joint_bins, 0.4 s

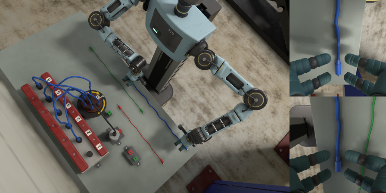R joints 58 16 -95 113 56 -90 99, 278 22 41, 0 0 -100, 100 -1 0, 20, tips 18 -18 109, 19 18 109, -19 18 109, -19 -19 109. L joints 48 105 -87 113 84 -52 11, 279 493 41, 0 0 -100, -100 1 0, 20, tips 19 18 109, 19 -18 109, -19 -18 109, -19 18 109. Torso joints 757. Base. Camera 721 334 1263, -33 -14 -93, -76 63 17

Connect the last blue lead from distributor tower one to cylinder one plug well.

117 126 118 110 114 144 119 47 128 128 128 128 128 128 128 128 128 128 128 128 118 109 118 110 119 146 134 45 128 128 128 128 128 128 128 128 128 128 128 128 128 128 128 128
